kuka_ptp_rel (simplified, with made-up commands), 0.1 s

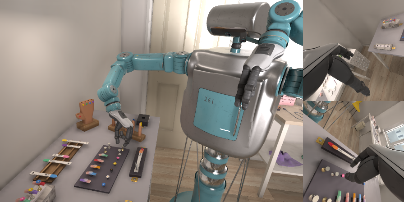R joints 84 73 -98 106 118 -48 -90, 424 -281 81, 25 5 -97, -17 98 1, 12, tips 15 28 125, 15 65 125, 7 44 74. L joints 113 39 -61 130 86 -112 86, 385 139 393, 0 0 -100, -100 0 0, 96, tips 15 12 123, 21 -106 124, 4 -106 125. Torso joints 301. Base. Camera 900 227 532, -74 -57 -35, -63 77 7

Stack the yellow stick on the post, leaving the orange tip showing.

R: PTP_REL {A1 0.90, A2 0.85, A3 -0.82, A4 -1.37, A5 0.55, A6 0.48, A7 1.99}
L: PTP_REL {A1 0.08, A2 -0.06, A3 0.03, A4 -0.04, A5 0.07, A6 -0.06, A7 0.03}
